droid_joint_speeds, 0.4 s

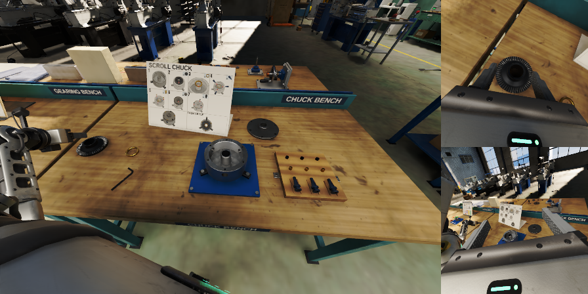R joints 36 63 51 124 -60 88 11, 259 -302 553, 68 73 -7, 73 -69 1, 110. L joints -5 36 59 83 -136 65 -25, 331 720 94, 66 38 -64, 50 -87 0, 72. Torso joints 480. Base. Head 19 47. Camera 116 26 493, 65 22 -73, 32 -95 0

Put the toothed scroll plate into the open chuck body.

[0.00, -0.01, 0.01, 0.01, 0.00, 0.00, 0.00, 0.00, 0.02, -0.05, -0.03, -0.11, 0.00, -0.12, -0.08, 0.35, 0.002, 0.000, 0.000, 0.000, 0.00, 0.00]
